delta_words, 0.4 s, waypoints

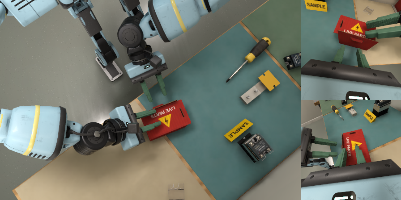R 6 809 110, 75 57 32, 39 0 -92, 27. L 16 838 189, 33 64 -69, -90 0 -43, 37. Base. Camera 894, 0 98 20, 100 0 0

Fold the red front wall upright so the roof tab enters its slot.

R left 50 up 54 near 19 tipaway 0 open 33 L right 18 up 62 away 48 tipaway 0 open 25 B500500500
